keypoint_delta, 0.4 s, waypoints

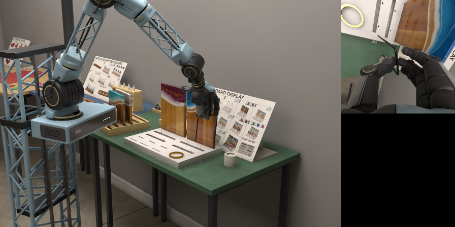R 166 581 1901, 27 88 40, 49 -48 73, 0, tips 0 -13 176, 30 19 178, 0 6 175, -30 19 178. Base. Camera 812, 0 29 96, 100 0 0

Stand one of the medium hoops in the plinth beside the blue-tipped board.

R419526595527500475536500466t500502499i500500500m500498499r500500500 B500500500
